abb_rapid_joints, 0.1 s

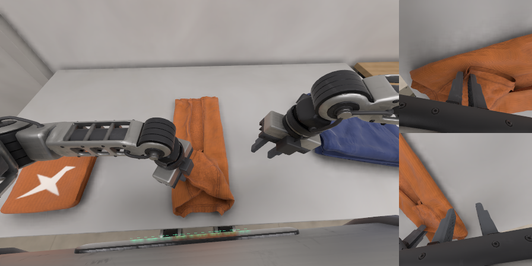R joints 89 71 -101 141 -100 70 91, 293 -194 912, 7 20 -98, -34 -92 -21, 38. L joints 59 29 -89 127 -120 87 158, 268 33 834, -1 -14 -99, 89 -46 6, 11. Torso joints 411. Base. Head -4 55. Camera 112 -5 1273, 57 -4 -82, -7 -100 0
T_ROB_R: MoveAbsJ [88.7,71.1,-101.5,140.9,-100.4,70.2,90.9], vmax, fine, tool0;
T_ROB_R: g_MoveTo 38.4;
T_ROB_L: MoveAbsJ [59.1,29.3,-88.5,126.7,-120.3,86.8,158.4], vmax, fine, tool0;
T_ROB_L: g_MoveTo 10.8;
Set_torso [410.5];
Set_base [0.0,0.0,0.0];
Set_head [-4.0,54.9];

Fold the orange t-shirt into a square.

T_ROB_L: g_MoveTo 26.4;
Set_base [-0.2,0.0,0.0];
Set_head [-4.0,54.8];
